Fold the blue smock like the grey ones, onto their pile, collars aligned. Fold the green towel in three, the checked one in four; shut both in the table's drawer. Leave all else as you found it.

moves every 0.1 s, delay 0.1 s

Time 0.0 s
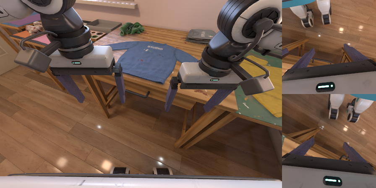C551 R539578297500600500400500501128e610529283 L466570300500600500400500501128e393514286

hold
R500498500 L500498500
R500493500e500493500 L500493500e500493500
R500486500e500485500 L500485500e500485500
R500479500e500480500 L500479500e500480500
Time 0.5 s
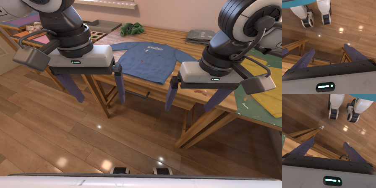C551 R539577297500600500400500501128e610529283 L466569300500600500400500501128e393515286

R500475500e499478500 L500475500e501478500
R500477500e499479500 L500477500e501479500
R500480500e500480500 L500480500e500480500
R500481500e500480500 L500481500e500480500
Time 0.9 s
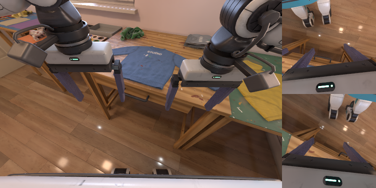C550 R539576297500600500400500501128e610529283 L466568301500600500400500501128e393515286

R500480500e500480500 L500481500e500480500
R500480500e500481500 L500481500e500481500
R500481500e500481500 L500481500e500481500
R500482500e500481500 L500482500e500481500
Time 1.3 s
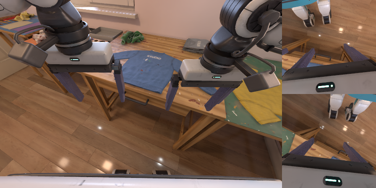C551 R539576297500600500400500501128e610528283 L466568301500600500400500501128e393513286

R500481500e500481500 L500481500e500481500
R500482500e500482500 L500482500e500482500
R500482500e500482500 L500482500e500482500
R500485500e501483500 L500485500e500483500
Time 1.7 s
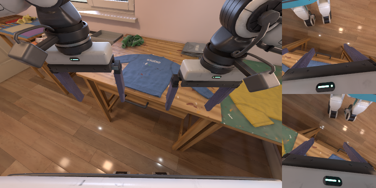C550 R538576297500600500400500501128e610529283 L466568301500600500400500501128e393514286

R500492500e501488499 L500491500e499488501
hold
hold
L500500500
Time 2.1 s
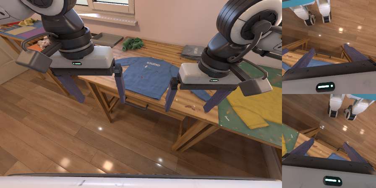C550 R539578297500600500400500501128e610529283 L466570301500600500400500501128e393515286

hold
R500499500
B501500502
B503500509
B507500520
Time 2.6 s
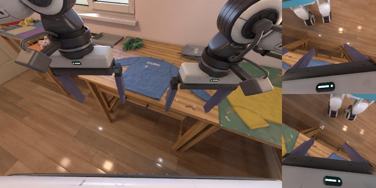C550 R538578297500600500400500501128e610529283 L466570301500600500400500501128e393515287

B511500531
R499500501 B515501541
L499500500 B518501549
B521501557
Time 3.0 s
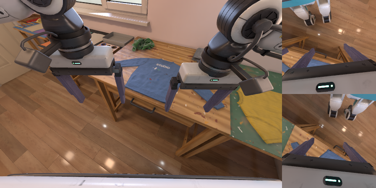C550 R538578297500600500400500501128e611529280 L466570301500600500400500501128e394515287

B523501564
B525502570
R499500500 L499500500 B527502574
B528502577
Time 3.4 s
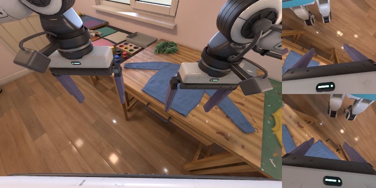C550 R538578297500600500400500501128e612529278 L466570300500600500400500501128e395515288

B528502579
B528502579
B528502578
B527502575
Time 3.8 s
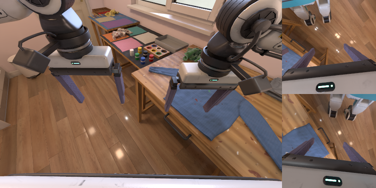C551 R538578297500600500400500501128e612529278 L466570300500600500400500501128e395515288

B526502571
B524501565
B521501559
B518501551
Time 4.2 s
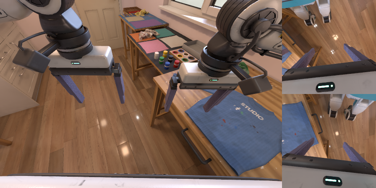C551 R538578297500600500400500501128e611529279 L466570300500600500400500501128e394515287

B515501543
L501500500 B512500533
B508500523
B504500512
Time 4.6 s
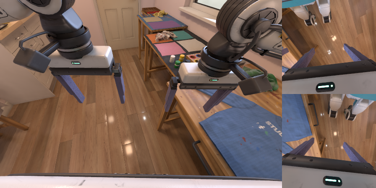C551 R538578297500600500400500501128e611529282 L466570300500600500400500501128e394515287

R501499499 B502500502
B502500494
B503500486
B505500477
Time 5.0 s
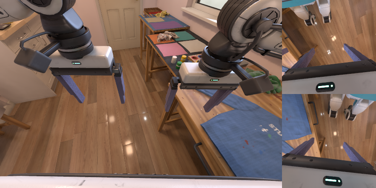C550 R538578297500600500400500501128e610529283 L466570300500600500400500501128e393515286

L501500500 B508500469
R501501500 B510500462
L501500501 B512499456
B513499449
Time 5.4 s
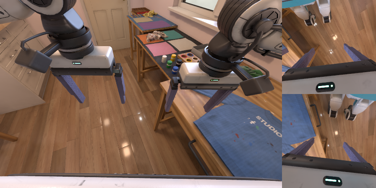C551 R539578297500600500400500501128e609529284 L466570300500600500400500501128e392515284

B514499443
B516499437
B517499432
R501500500 B518499428
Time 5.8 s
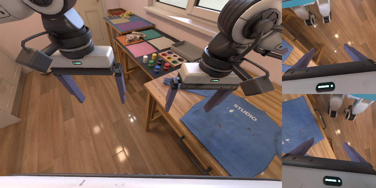C550 R539578297500600500400500501128e609529285 L466570301500600500400500501128e392515283

B519499424
L501500500 B520499421
B520499420
B520498419
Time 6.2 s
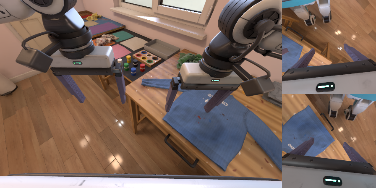C551 R539578297500600500400500501128e608529285 L467570301500600500400500501128e391515282

B521498418
B521498417
B520499419
B519499421
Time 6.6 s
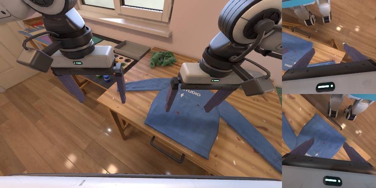C551 R539578297500600500400500501128e608529285 L467570301500600500400500501128e391515282

B519499423
B519498427
B518498431
B516499436
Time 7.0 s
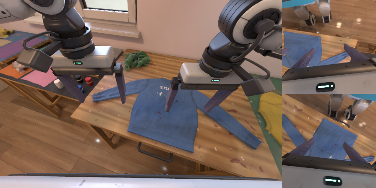C551 R539578297500600500400500501128e611529282 L466570301500600500400500501128e394515287

B514500441
B513500447
L499500500 B512499453
B510499461
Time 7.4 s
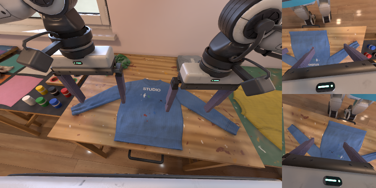C551 R539578297500600500400500501128e611529282 L466570301500600500400500501128e394515287

B508500468
R499499500 B506500475
B504500483
R499500500 L499500499 B502500491
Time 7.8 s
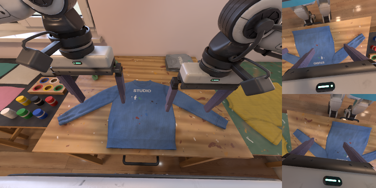C551 R539578297500600500400500501128e610529283 L466570301500600500400500501128e393515286

hold
hold
hold
hold
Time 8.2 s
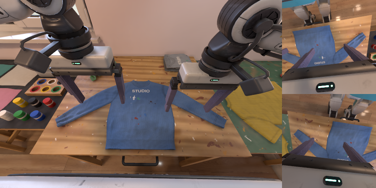C550 R538578297500600500400500501128e610529283 L466570300500600500400500501128e393515286

R500501503500502500500 L500501503500502500500
R499502506500505500493e499494500 L499503506500505500493
R499503510500508500500 L499505509500508500500
R499504513500510500486 L499506512500510500486
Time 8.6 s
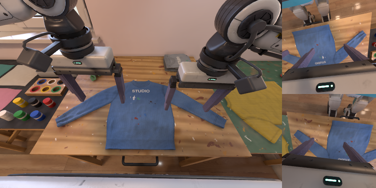C551 R538579299500600500400500506128e610528283 L466571302500600500400500506128e393515287

R499506516500513500500 L500508515500513500500
R498506519500515500493 L500509518500515500489
R498507521500517500500 L499510520500517500500
R498507522501518500492 L498511521500518500492
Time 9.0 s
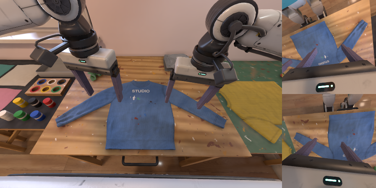C550 R538581306500600500404500527107e608529284 L466574309500600500404500527106e394519288

R498507522501518500500 L498511521501518500500
R498508522500518500493 L499511521501518500493
R498508522500518500500 L499511521500518500500
R498507522501518500492 L499511521500518500492
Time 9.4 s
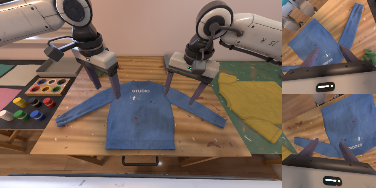C550 R537584316500600499415501552092e605530287 L465579318500600500415500552091e396523290

R498507523501518500500 L499510521501518500500
R498507522501518500493 L499510521501518500493
R498508522501517500500 L499511521501518500500
R498508522500517500492 L499511521500518500492e505503503
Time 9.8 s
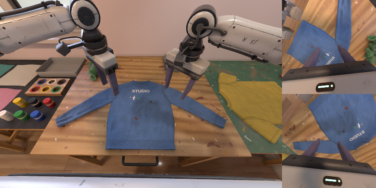C551 R536588327500600500435500576077e600531290 L464584329500600500435500576076e399527293

R498507522500518500500 L499510521500518500500
R499507523501518500492 L499510521501518500492
R499507523501518500500 L499510521501518500500
R498507522501518500493 L499511521500518500493
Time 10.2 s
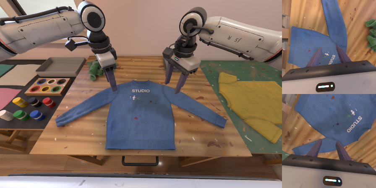C551 R535590336500600500455500589061e597532293 L464588337500600500455500589060e402527294

R498507522501518500500e488498506 L499511522500518499500
R498508522500518500492 L499511521501518499492
R498508522500518500500 L499511521501518500500
R498510522501517500496 L499512521501517500496
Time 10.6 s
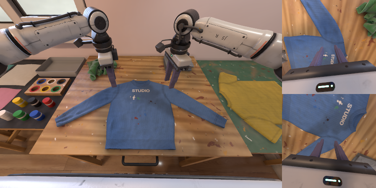C551 R534593345500600499481501598046e591532296 L463592346500600499480501598045e406530297

R499515522501514500500 L499518520501514500500
R499521520501510500500 L499524520501511500500e512507505
R499528518501506500500 L500529519500506500500
R500532517 L501532517
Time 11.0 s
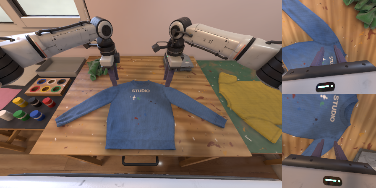C551 R534602354500600500500500600042e584535298 L463602355500600499500501600041e412534299

R500531514 L500530514501500500500
R500525512 L500525512
R500518508 L500519508
R500513506 L500513506
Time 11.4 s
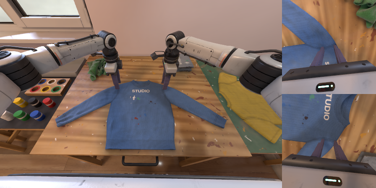C550 R534614360500600500501500600042e578541300 L463614361500600499500501600041e418540301

R500507503 L499507503
R500502501 L500502501
R500500500
hold
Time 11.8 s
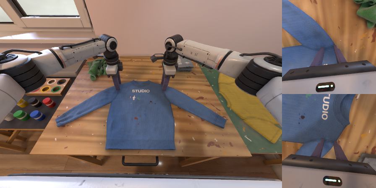C550 R534617361500600500501500600042e577543300 L463617362500600500501500600041e419542301

hold
R500503500 L500502500
R500506500 L500504500
R500507500 L500504500
R500506500 L500503500
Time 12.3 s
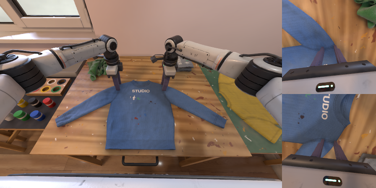C550 R534618361500600500501500600042e577543300 L463618362500600500500500600041e419542301

R500505500 L500502500
R500505500 L500502500
hold
L500502500
